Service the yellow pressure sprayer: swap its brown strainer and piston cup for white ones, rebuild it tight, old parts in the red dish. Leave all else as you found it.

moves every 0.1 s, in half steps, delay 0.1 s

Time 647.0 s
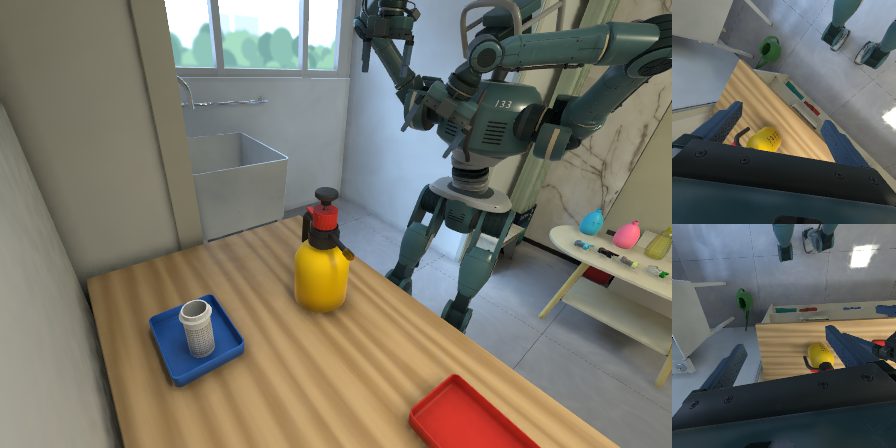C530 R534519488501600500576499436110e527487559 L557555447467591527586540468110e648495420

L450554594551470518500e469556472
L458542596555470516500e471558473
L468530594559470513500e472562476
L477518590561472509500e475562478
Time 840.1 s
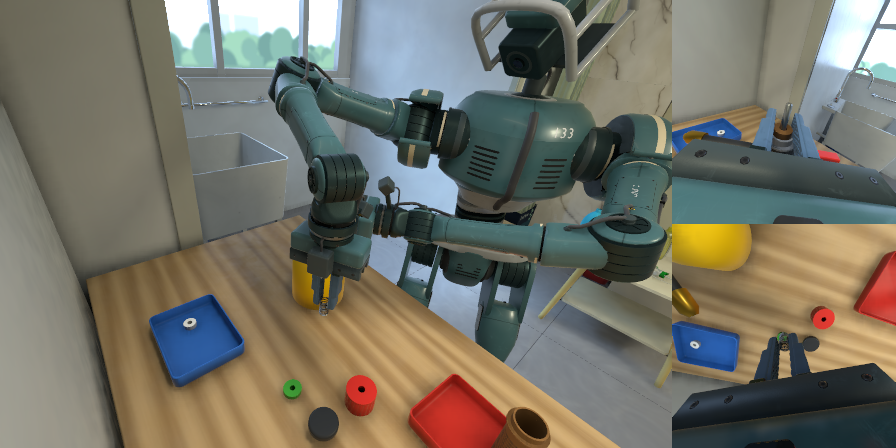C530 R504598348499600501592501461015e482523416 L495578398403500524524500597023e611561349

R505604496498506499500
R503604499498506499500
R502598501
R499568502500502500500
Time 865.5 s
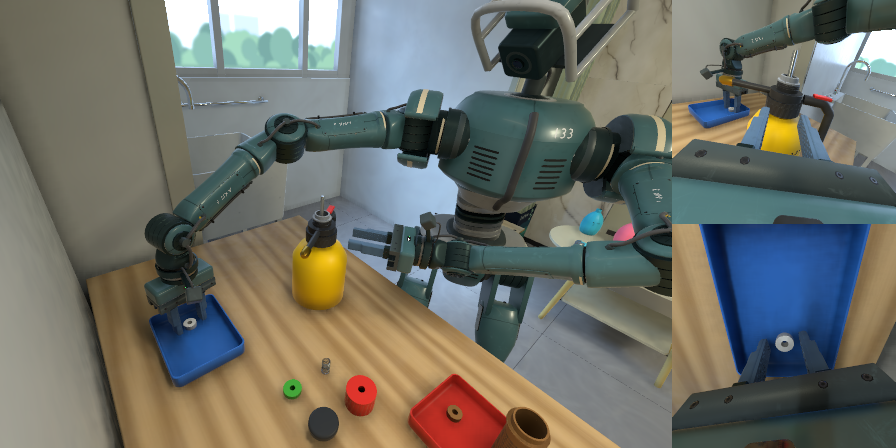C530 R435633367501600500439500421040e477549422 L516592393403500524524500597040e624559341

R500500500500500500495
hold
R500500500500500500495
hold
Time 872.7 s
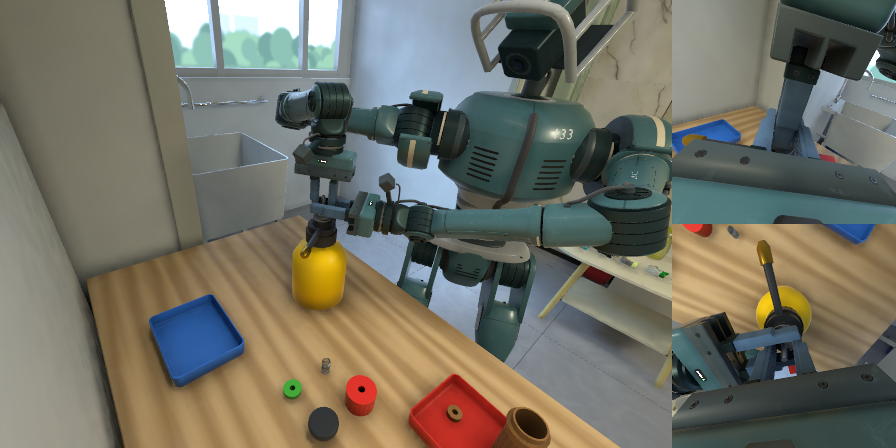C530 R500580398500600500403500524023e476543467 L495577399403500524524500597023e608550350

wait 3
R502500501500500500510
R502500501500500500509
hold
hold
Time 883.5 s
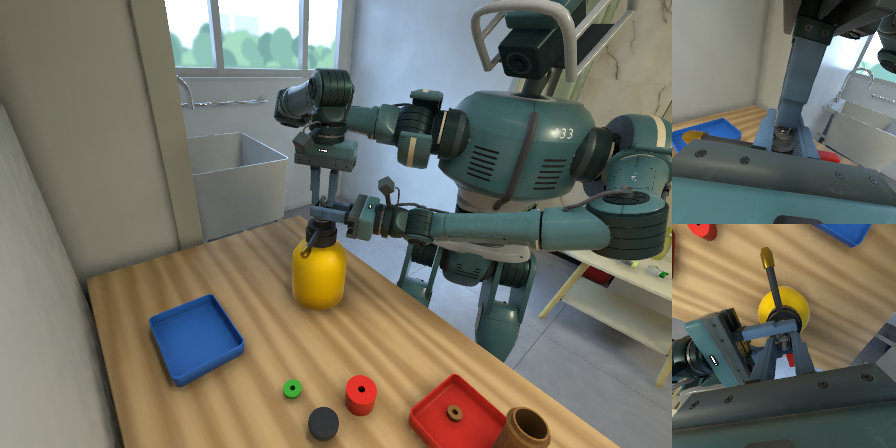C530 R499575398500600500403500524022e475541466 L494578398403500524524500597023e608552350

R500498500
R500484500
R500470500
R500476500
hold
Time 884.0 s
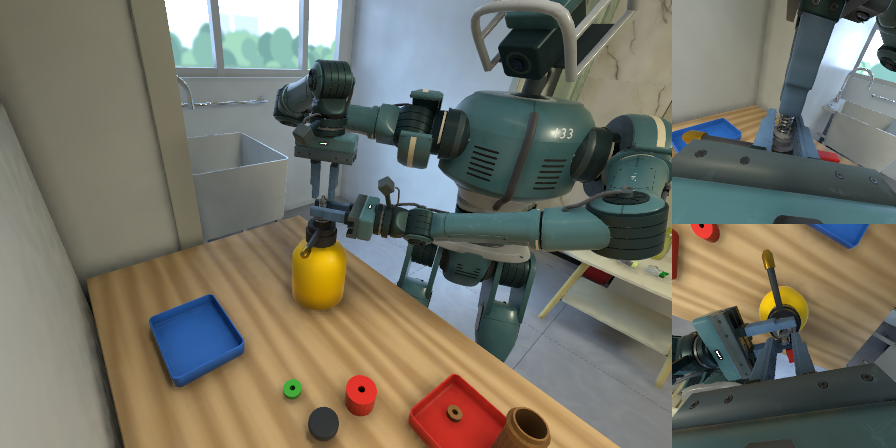C530 R499571398500600500403500524022e475541465 L494578398403500524524500597023e608552350

hold
R500500500500500500490
hold
hold
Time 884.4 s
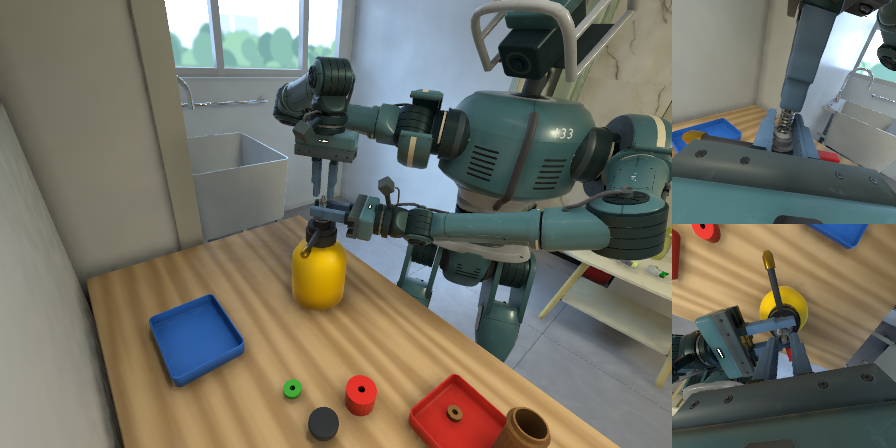C530 R499570398500600500403500524013e475540464 L494578398403500524524500597023e608552350

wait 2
R500508500
R500514500
hold
R500504500
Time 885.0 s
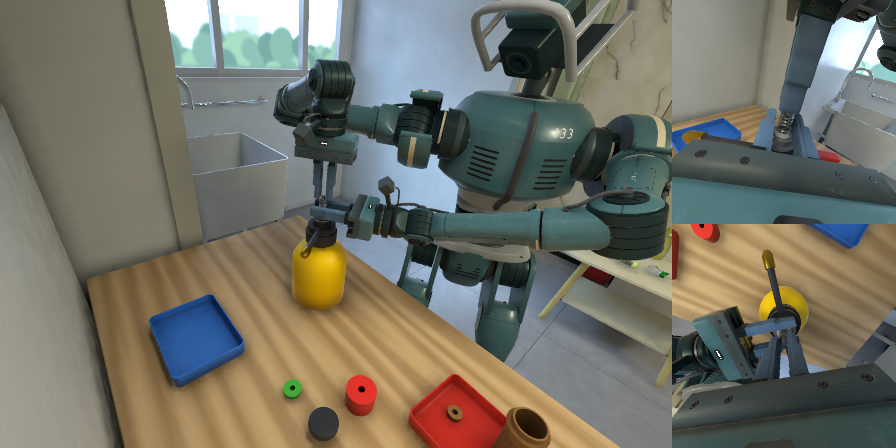C530 R499572398500600500403500524012e475541465 L494578398403500524524500597023e608552350

hold
R500500500500500500488
hold
hold
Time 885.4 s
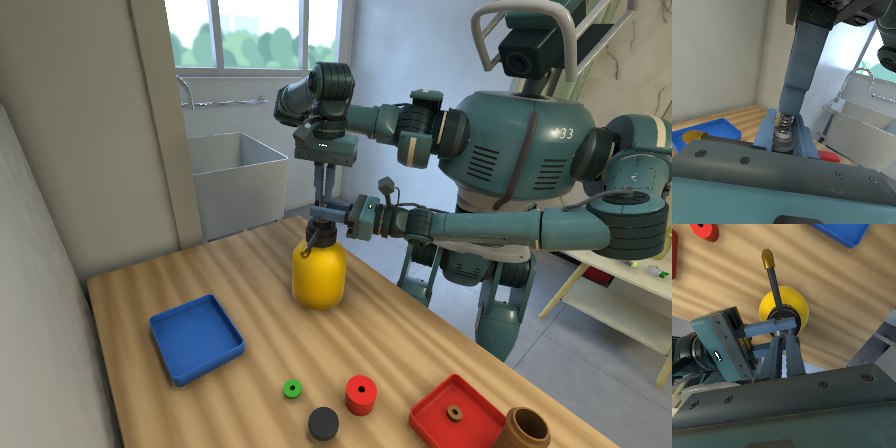C530 R499572398500600500403500524007e475541465 L494578398403500524524500597023e608552350

hold
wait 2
R500464500
R500430500
R500414500e500462477
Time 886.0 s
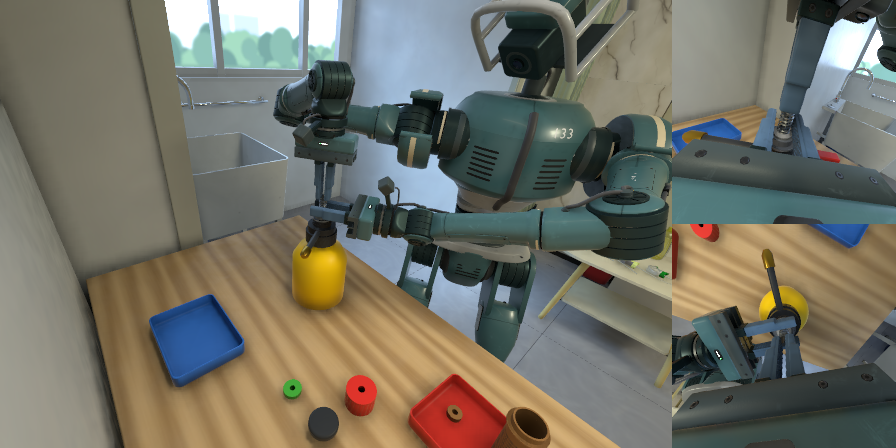C530 R499570398500600500403500524007e475540464 L494578398403500524524500597023e608552350

R501416498e500456479
R501426498e505448487
R500440500e510446499
R499446502e513448505
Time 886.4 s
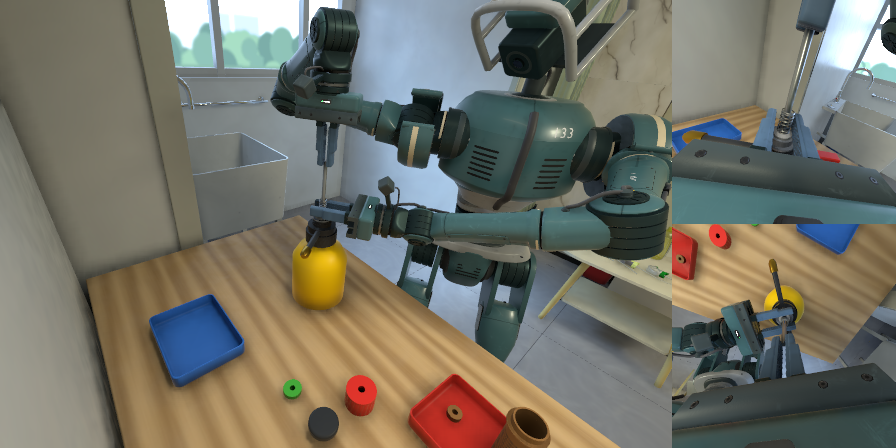C530 R500552398500600500403500524007e475531460 L494578398403500524524500597023e608552350

R499456502e511458504
R500466500e510468503 L500498500500500500527
R498480499
hold
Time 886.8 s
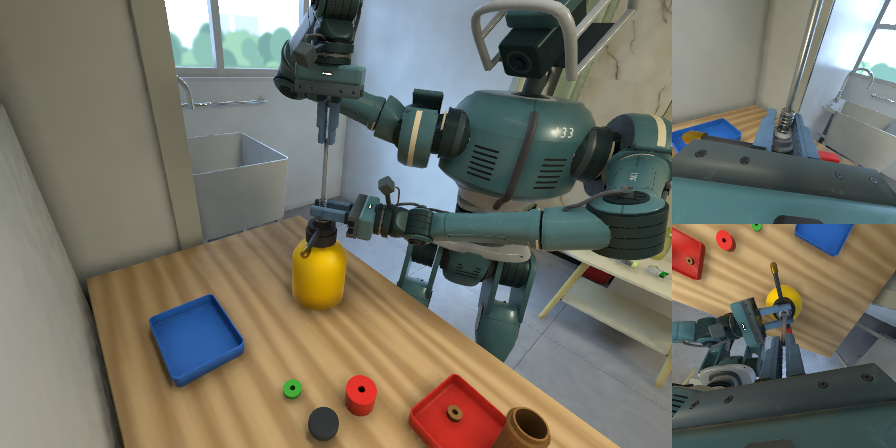C530 R499543398500600500403500524007e478522461 L494578398403500524524500597026e608552350

hold
hold
hold
hold
R500512500
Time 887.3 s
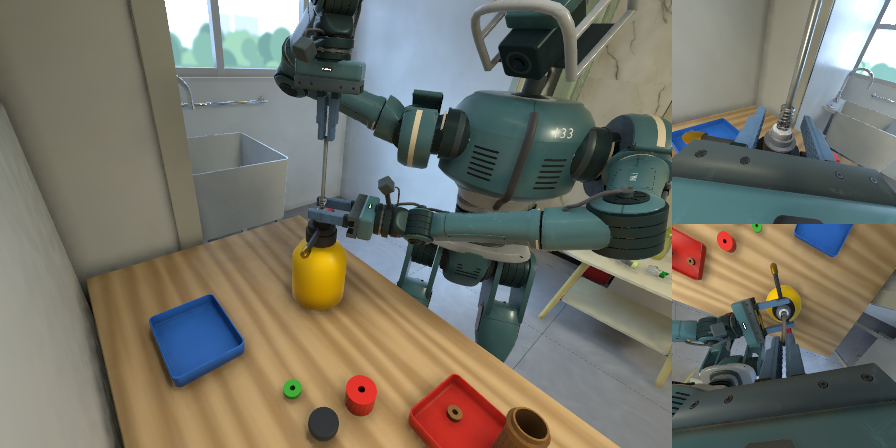C530 R499542398500600500403500524007e478521461 L494578398403500524524500597050e608552350

R500528500
R500548500e489540498
R500564500e488552497
R500574500e491552504
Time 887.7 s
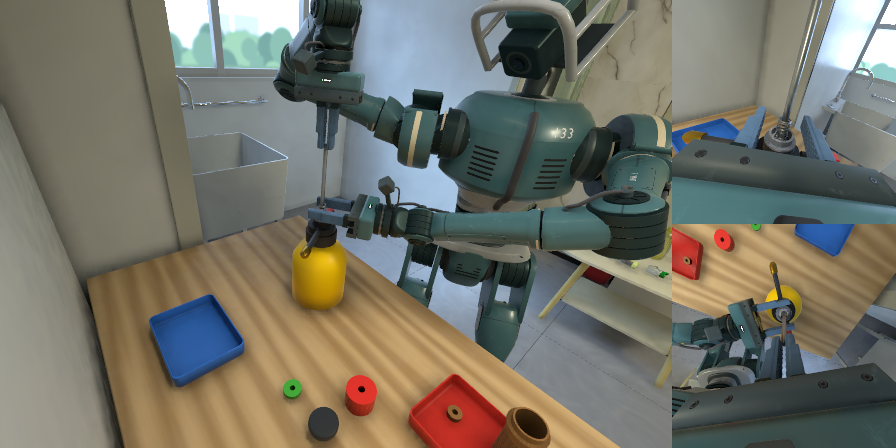C530 R499547398500600500403500524007e477525461 L495578398403500524524500597050e608552350

R502574501
R502574501
R500572500
R500558500
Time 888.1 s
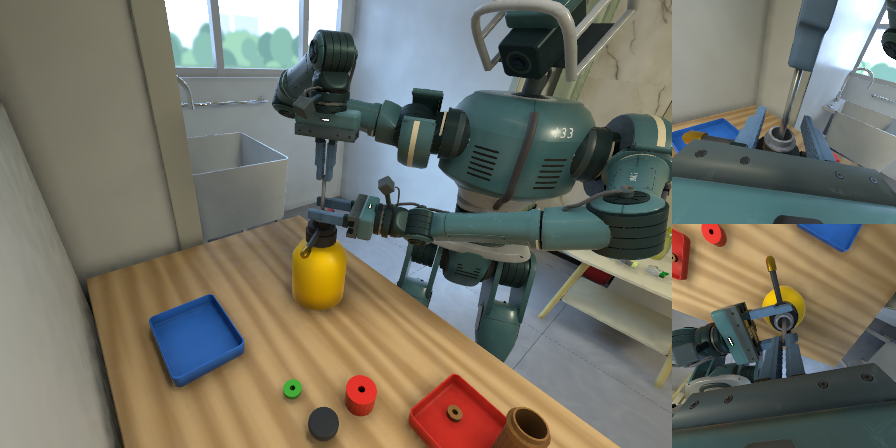C530 R499563398500600500403500524007e475536463 L494578398403500524524500597050e608552350

R500536500
R500516500
hold
hold
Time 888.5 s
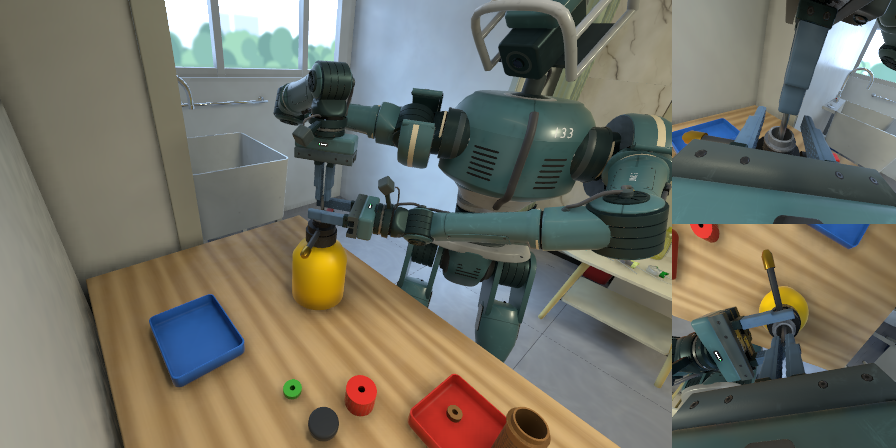C530 R499572398500600500403500524007e475540465 L494578398403500524524500597050e608552350

R500500500500500500519
hold
hold
hold
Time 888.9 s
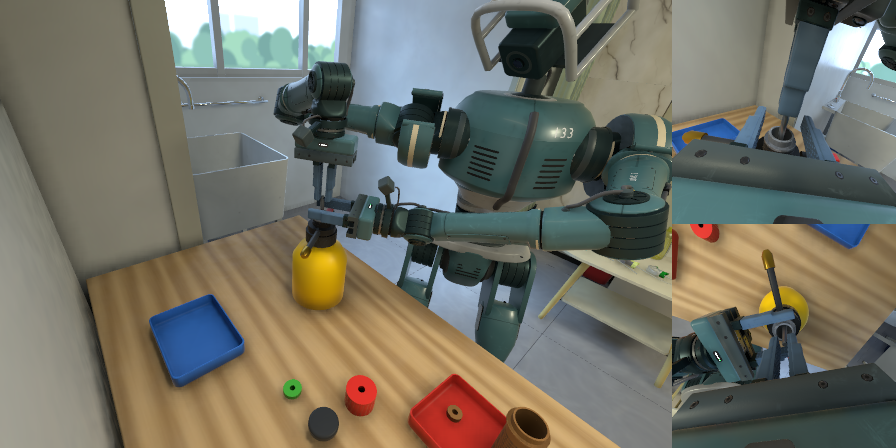C530 R499572398500600500403500524016e475540465 L494578398403500524524500597050e608552350

hold
hold
R497470485500502500505 L535500490500500500513
R495450465500504500510 L570500483500500500526e548478461
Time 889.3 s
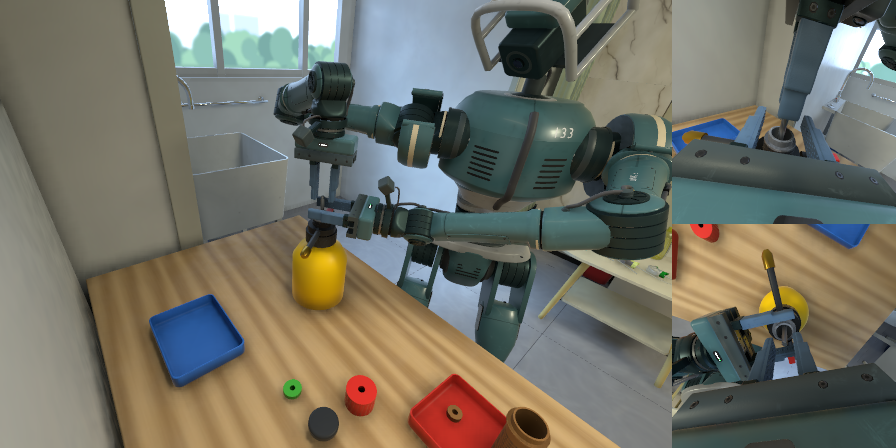C530 R499572398500600500403500524026e475540465 L495578398403500524524500597051e608552350

R495482440502506501500 L586500475
R492530422500506500505 L582504478500500500522
R488554412500506500500e502452436 L568524482
R487558410500506500505e503460430 L554548487500500500508
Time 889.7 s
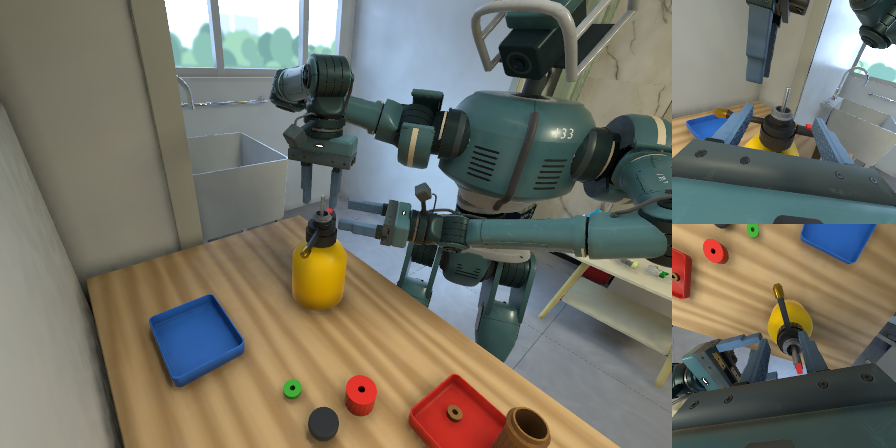C530 R498571384500600500404500529040e475530456 L512579394403500524524500597086e620548342

R487558410498506499500 L532570493
R489558411498506499500 L511576497
R489558411497506501500 L500550500
R489558411497506501500
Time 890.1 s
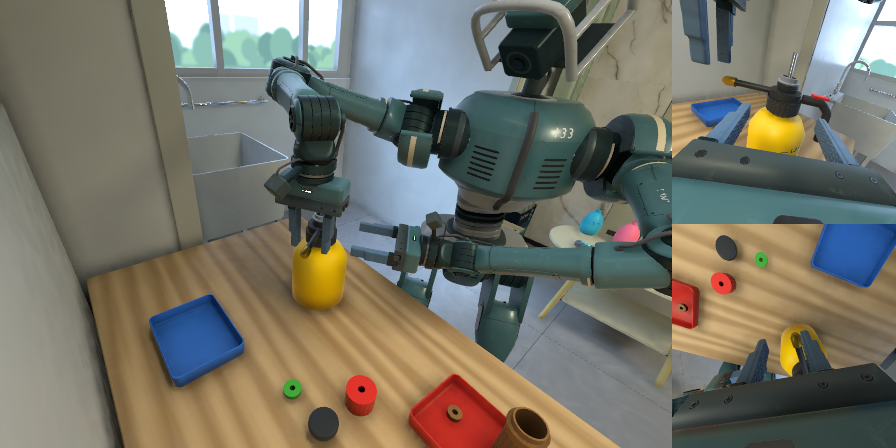C530 R495583365501600501406500533045e476523439 L518593393403500524524500597090e626559340

R489558411499506502500 L500502500
R488558412500506500503
R491566416498506499500 L500500500
R492574426497506501500
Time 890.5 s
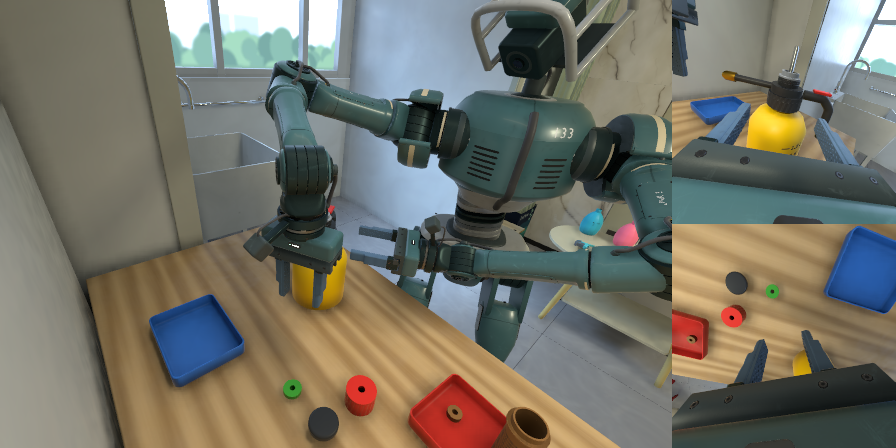C530 R492595346500600501407500538048e480524420 L518594392403500524524500597090e626561340

R493584443497506501500e523536435
R495594460498506499500e521540447
R496602479500506500500 Le498494499
R499600495499506502500
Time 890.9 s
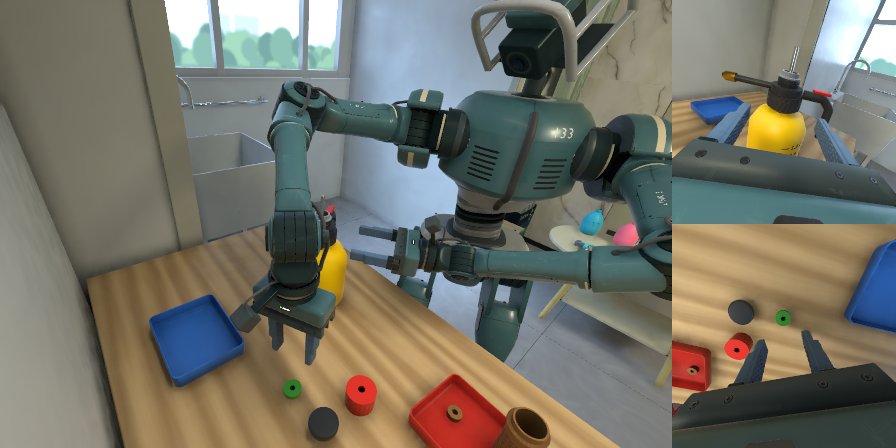C530 R491613335501600501409500542048e485531406 L518594393403500524524500597090e626561340

R500562500
R499522502
hold
hold
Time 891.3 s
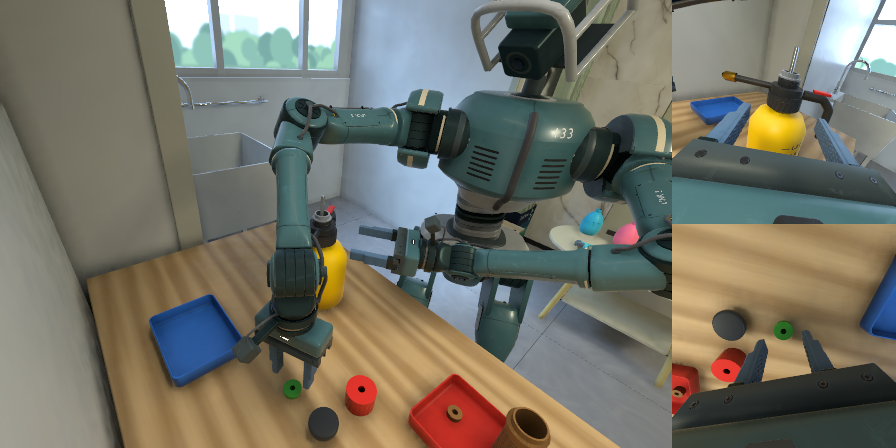C530 R491624335500600500410500544048e487538402 L518594393403500524524500597090e626560340

hold
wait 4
R499522497
R500544496
R502544497
